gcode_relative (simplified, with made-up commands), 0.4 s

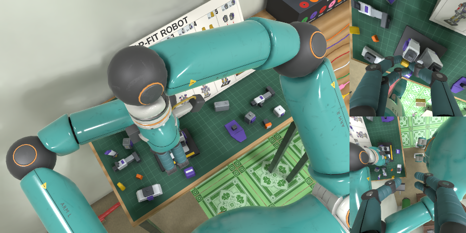R 283 64 379, -3 0 -100, -99 -15 3, 27, tips 0 -22 145, 12 22 146, -12 22 146. L 419 57 84, -5 9 -99, 50 -86 -11, 1, tips 0 9 143, 12 -18 148, -12 1 141. Base. Camera 64 62 898, 48 -6 -88, -34 -93 -12

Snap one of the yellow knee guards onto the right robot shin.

T1 G91 G1 X0.0 Y0.0 Z0.0 A0.0 B0.0 C0.0 S26.8
T1 M100 (thumb) 0.0 -1.6 1.0
T1 M100 (index) 0.0 0.6 0.8
T1 M100 (middle) 0.0 1.4 1.1
T2 G91 G1 X0.7 Y-0.2 Z6.9 A0.0 B0.0 C0.0 S13.7
T2 M100 (thumb) 0.0 13.8 1.9
T2 M100 (index) 0.0 -12.0 0.5
T2 M100 (middle) 0.0 -13.2 2.6
